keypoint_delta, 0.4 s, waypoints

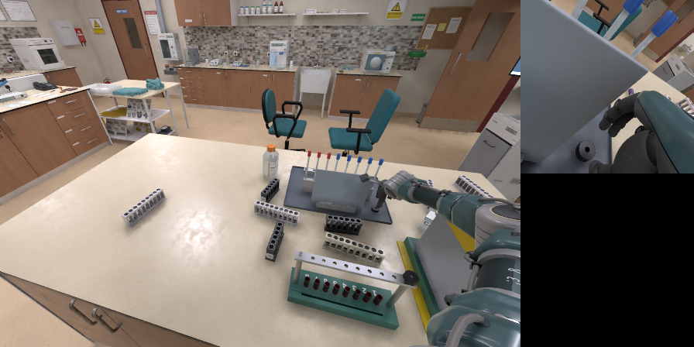R 480 584 622, 6 99 12, 49 -14 86, 38, tips 15 20 124, 24 73 125, 6 73 126, -10 41 66, -22 39 59. Base. Head -29 35. Camera 657, 0 58 81, 100 0 0

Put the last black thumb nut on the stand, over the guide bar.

R506550509499501497504499504t500500500r500500500l500500500 B500500500 E501499
